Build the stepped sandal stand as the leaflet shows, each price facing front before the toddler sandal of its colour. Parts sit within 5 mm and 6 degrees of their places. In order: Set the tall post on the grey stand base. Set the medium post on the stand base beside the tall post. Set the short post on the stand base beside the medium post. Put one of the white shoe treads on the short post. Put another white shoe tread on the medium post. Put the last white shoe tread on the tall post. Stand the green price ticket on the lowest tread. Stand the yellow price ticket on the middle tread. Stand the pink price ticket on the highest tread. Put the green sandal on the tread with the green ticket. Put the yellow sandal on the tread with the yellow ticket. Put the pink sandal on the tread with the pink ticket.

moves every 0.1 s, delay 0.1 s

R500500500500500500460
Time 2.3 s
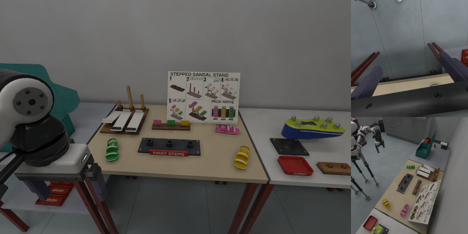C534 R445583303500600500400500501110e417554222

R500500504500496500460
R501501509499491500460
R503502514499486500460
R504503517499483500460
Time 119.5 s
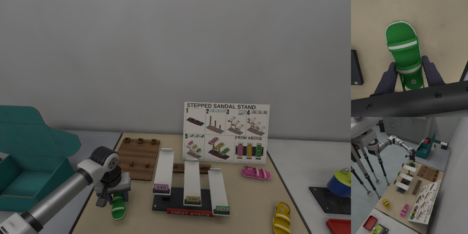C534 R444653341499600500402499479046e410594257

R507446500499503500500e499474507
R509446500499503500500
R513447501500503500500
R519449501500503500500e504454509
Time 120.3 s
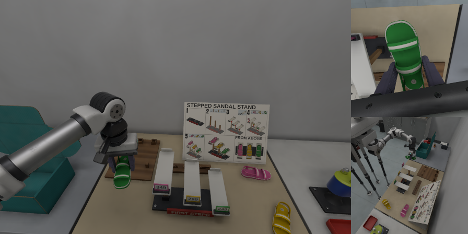C534 R458609343499600500401499488046e412566266

R554493505500503500500e515480533
R555499505500503499500e516489536
R554501505500503499500e518495539
R555500505500503500500e521500543
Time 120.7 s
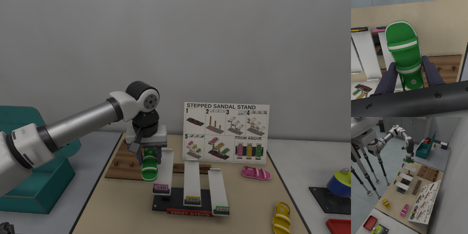C534 R481604345500600500400500492046e419555280

R556500505500503500500
R555500505500503500500
R554501505500503499500
R554503505500503499500
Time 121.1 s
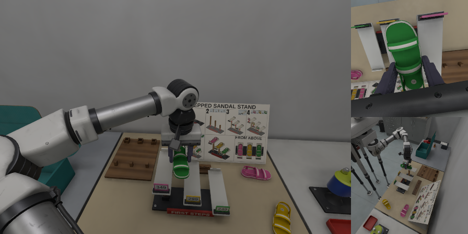C534 R505604347499600500400499497046e430553298

R552511505500503499500
R549521504500503500500
R541533503500503500500
R531543503500503499500
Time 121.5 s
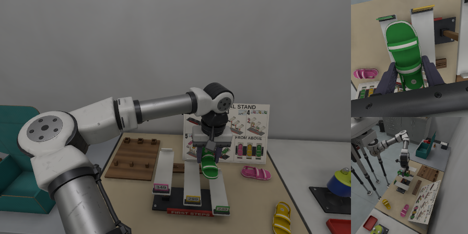C534 R528609349499600500400499501046e445553314

R521549502500503499500
R512550501500503499500
R507544500
R503534500501501500500
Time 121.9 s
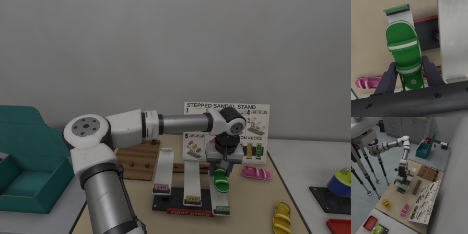C534 R538629350500600499400500506046e453562322

R500522500501501500500
hold
R500501500
R500499500
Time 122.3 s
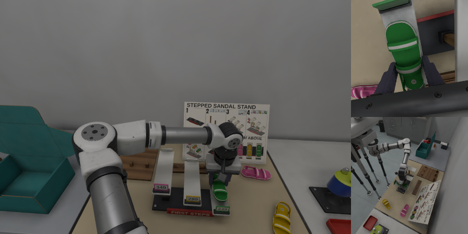C534 R539640350500600500400500507046e453568324

hold
R500503500
R500508499500501500500
R500510498501501500500
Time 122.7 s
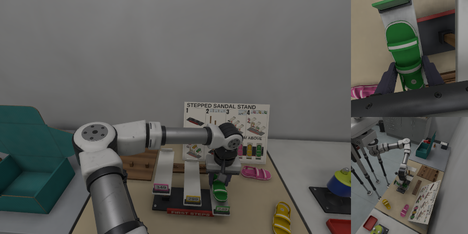C534 R539641350500600500400500507046e453568324

R500510499
R500507500
hold
R500501500
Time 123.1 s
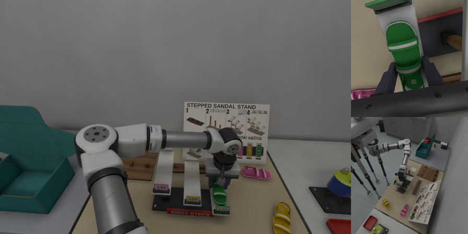C534 R539644350500600501400500508046e453569324

hold
hold
hold
hold
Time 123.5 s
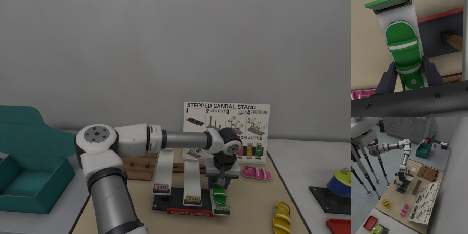C534 R539644350500600501400500508046e453570324

hold
hold
hold
R500500500500500500530
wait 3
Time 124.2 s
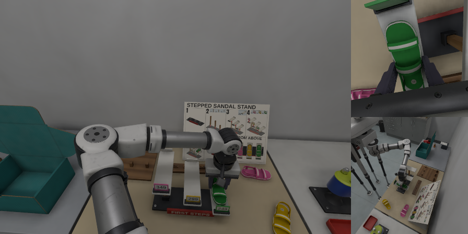C534 R539644350500600501400500508046e453570324

hold
hold
R500498500
R500489500
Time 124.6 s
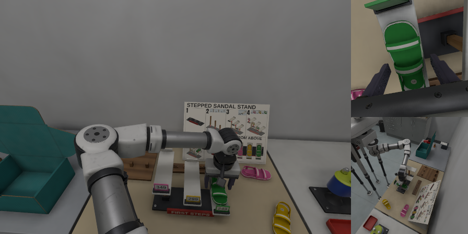C534 R539644350500600501400500508076e453570324

R500478500
R502471499
R506470497500502500500
R519475491499504500500
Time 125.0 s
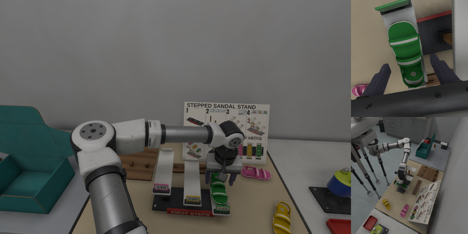C534 R539636349500600501400500508076e453565324

R533482485499505500500
R542493482500505500500
R544504480500506500500
R544511480500506500500
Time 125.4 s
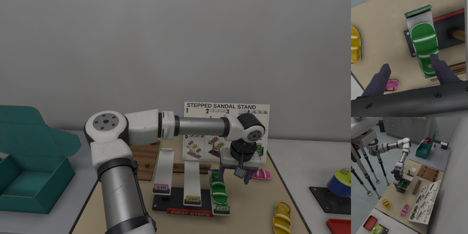C534 R552628344500600501401500515076e463562328

R544513480500505500500
R544514480500506500500
R544514480499506500500
R544515481499506499500
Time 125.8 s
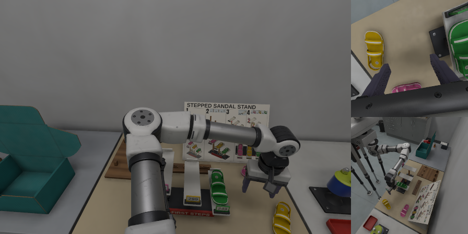C534 R571634335500600501403500523076e481564334

R543517481500506499500
R540520481500505500500
R536522483500505500500
R527523488500504499500
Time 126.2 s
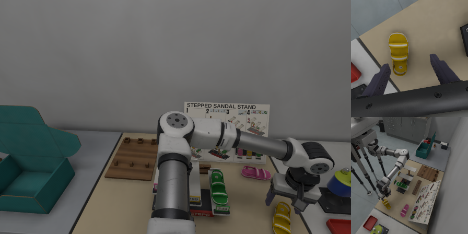C534 R590641327500600500405500532076e501569337

R516522493500503499500
R507513497500502500500
R502504499500501500500
hold
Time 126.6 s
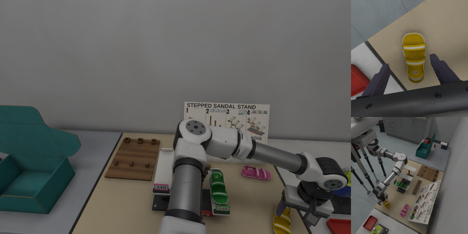C534 R598650323500600500407500536076e510574337

hold
R500509508500505500500
R501519516500510500500
R502527518500510499500
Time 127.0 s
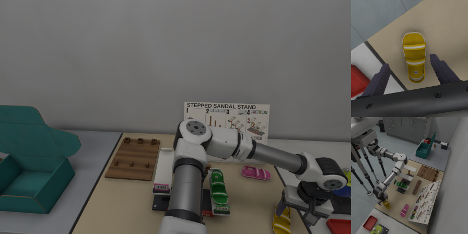C534 R598651324500600500408500539076e510575337

R501532515500509499500
R500529509
R501523503
R501513500
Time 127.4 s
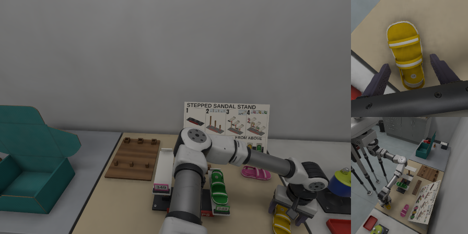C534 R598664331500600500414501550076e511582337

R500504500
hold
hold
R500500500500500500469
hold
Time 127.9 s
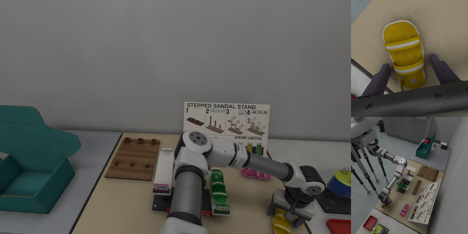C534 R599667331500600500413500550076e511584337

hold
hold
hold
hold
hold
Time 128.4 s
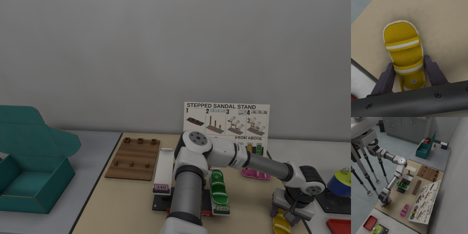C534 R599667331500600500413500550051e511584337

hold
R500497500
R499486500
R498473501500498500500
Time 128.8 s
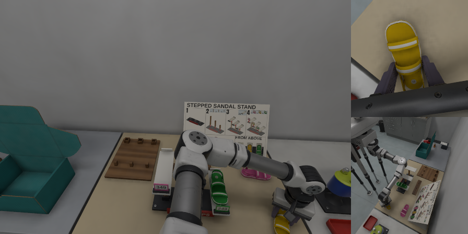C534 R598666331500600500413500550046e511584337

R493462502500496500500
R486455503500495501500
R477455506500494501500
R470459508500494500500
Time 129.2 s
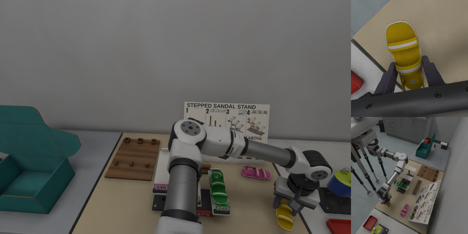C534 R594649332500600500411500545046e507575337

R463466510500494500500
R457472512500494500500
R453478512500494501500
R452482512500494501500
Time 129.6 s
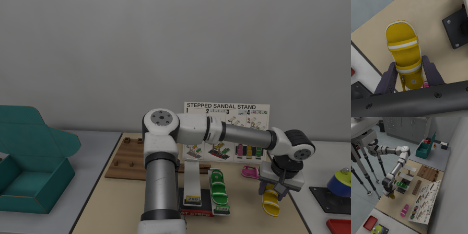C534 R577634336501600500407500536046e490566336

R452484513499493500500
R452484513499493500500
R451484513500494501500
R451484513500494501500
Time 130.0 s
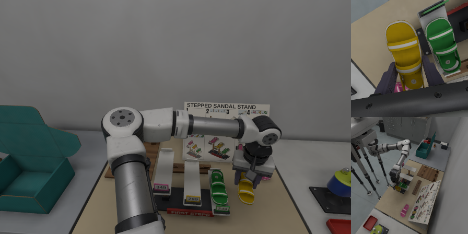C534 R556627342501600500404501527046e469561330

R452484513500494500500
R452485513500494500500
R451487513500493501500
R451491513500493501500
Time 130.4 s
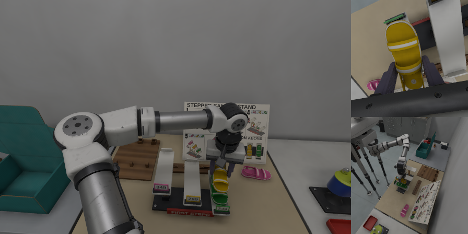C534 R535620347501600500402501518046e451558320

R454500512500494500500
R459511511500495500500
R474519507500496500500
R489521503
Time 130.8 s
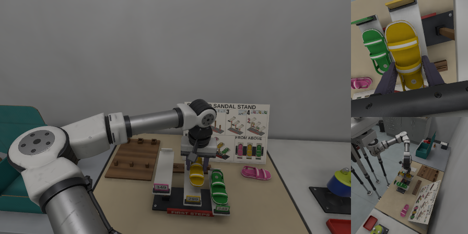C534 R516622352500600500400500509046e437560309

R497514501500499501500
hold
hold
hold
R500505498501500500500
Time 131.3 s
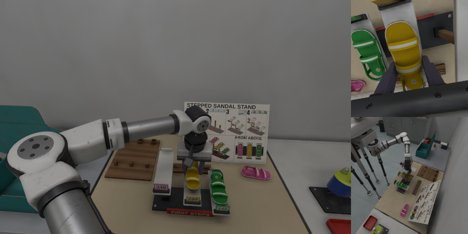C534 R514627353500600500400500507046e435562309

R500509497502500499500
R500510498
R499509500
R500506501
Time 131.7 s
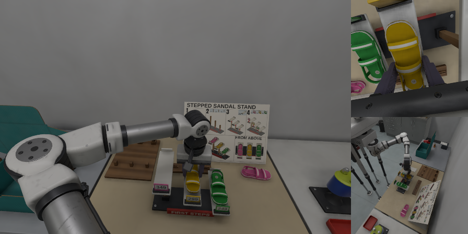C534 R514630352501600502400500507046e434564308

R500503502
hold
hold
hold
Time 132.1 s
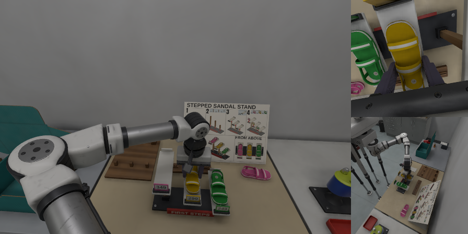C534 R514632352501600502400501508046e434565308

hold
hold
hold
hold
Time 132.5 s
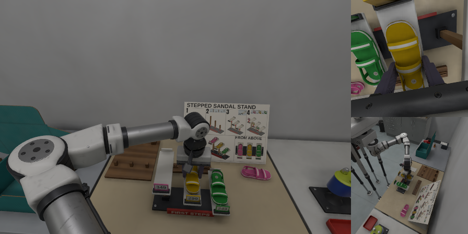C534 R514632352501600502400501507046e434565308

R500500500500499500530
hold
hold
hold
hold
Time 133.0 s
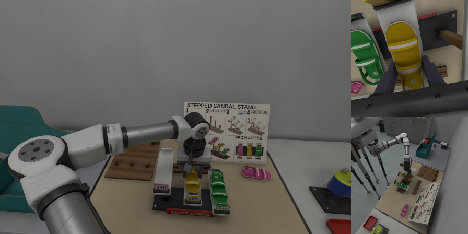C534 R514632352501600502400501507055e434565308

hold
hold
hold
R500497500
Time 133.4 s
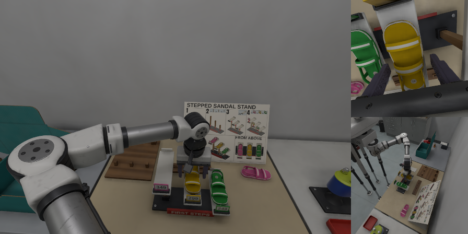C534 R514632352501600502400501507076e434565308

R500487500
R500477500
R502471500
R507470498500500501500
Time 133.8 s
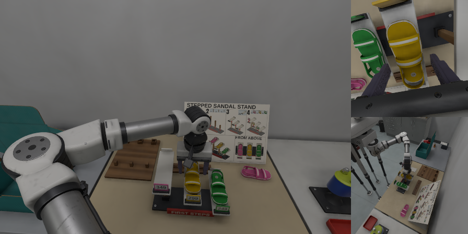C534 R514625352501600502400501507076e435562308

R519473495
R531478491
R541488489499500500500
R542502489
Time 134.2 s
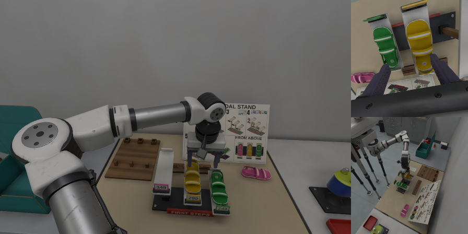C534 R524614350500600502400500507076e440556311

R535519491499500500500
R525530493499500500500
R513531496e511509511
R505524498
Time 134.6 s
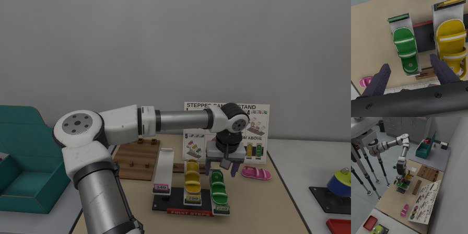C534 R538623346500600500400499507076e451557320

R501512499
hold
hold
hold
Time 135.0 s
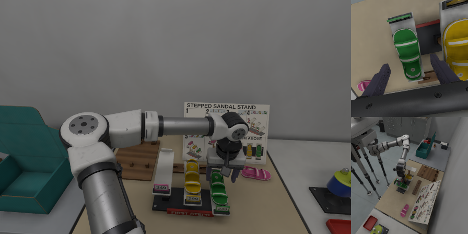C534 R538628346500600500400500507076e452559321

hold
R501511505500501500500
R502522510
R502529510499501500500
